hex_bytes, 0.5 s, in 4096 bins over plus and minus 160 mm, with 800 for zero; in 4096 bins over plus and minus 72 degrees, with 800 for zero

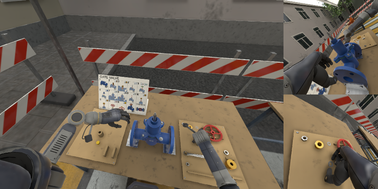R 388 766 329, 0 100 0, 76 0 65, 17, tips 17 24 106, 17 69 107, 6 44 74, -10 40 66, -21 39 60. L -102 547 319, 43 89 15, -84 46 -30, 40, tips 15 -19 124, 21 -74 125, 4 -74 125, -12 -75 122, -28 -77 109. Base. Camera 1490, 0 70 71, 100 0 0

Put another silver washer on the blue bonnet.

800800800800800800ED280882E7FC80F7A97F7800800800800800800800800800800800800800800800954800800800800800800800800800800800800800800800800800800
